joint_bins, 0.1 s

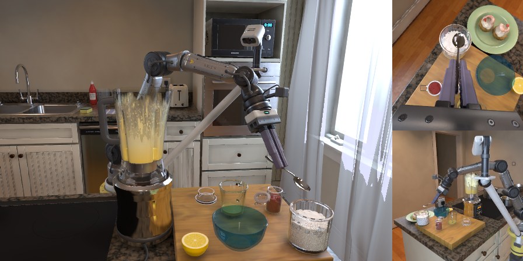R joints -51 32 -13 82 -22 47 -146, 430 430 210, 55 24 -80, 46 -89 4, 6. Camera 1061 137 464, -96 13 -25, 13 99 1

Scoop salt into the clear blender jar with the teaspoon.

128 130 128 124 129 131 127 1
